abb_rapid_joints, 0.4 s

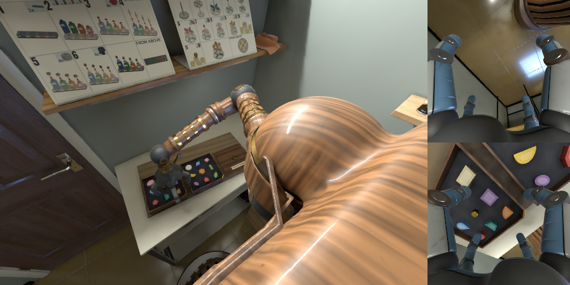R joints 51 83 -118 122 68 -71 -82, 516 -195 77, 0 0 -100, -93 37 0, 152, tips 0 -89 179, 81 0 179, 0 83 179, -81 0 179. L joints 24 76 91 140 -80 -100 -73, 89 613 264, 0 0 -100, 0 -100 0, 195, tips 0 110 179, 110 0 179, 0 -110 179, -110 0 179. Torso joints 462. Base. Head -47 47. Camera 90 -57 856, 46 -50 -73, -73 -68 0
T_ROB_R: MoveAbsJ [51.1,82.7,-118.2,122.0,67.6,-70.6,-81.7], vmax, fine, tool0;
T_ROB_R: g_MoveTo 152.1;
T_ROB_R: Set_thumb [0.0,-89.0,179.3];
T_ROB_R: Set_index [81.4,0.0,178.9];
T_ROB_R: Set_middle [0.3,82.6,179.0];
T_ROB_R: Set_ring [-81.1,0.1,178.8];
T_ROB_L: MoveAbsJ [23.5,75.8,90.6,139.8,-80.3,-100.5,-72.6], vmax, fine, tool0;
T_ROB_L: g_MoveTo 195.4;
T_ROB_L: Set_thumb [0.0,109.8,178.8];
T_ROB_L: Set_index [109.8,0.0,178.8];
T_ROB_L: Set_middle [0.0,-109.9,178.8];
T_ROB_L: Set_ring [-109.9,0.0,178.8];
Set_torso [461.6];
Set_base [0.0,0.0,0.0];
Set_head [-46.9,47.0];

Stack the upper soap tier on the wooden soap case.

T_ROB_R: MoveAbsJ [49.9,80.2,-115.4,118.9,68.3,-73.3,-69.9], vmax, fine, tool0;
T_ROB_R: g_MoveTo 119.9;
T_ROB_R: Set_thumb [0.0,-74.5,179.3];
T_ROB_R: Set_index [61.9,0.0,178.8];
T_ROB_R: Set_middle [0.3,63.0,179.0];
T_ROB_R: Set_ring [-61.6,0.1,178.7];
Set_head [-46.8,47.0];
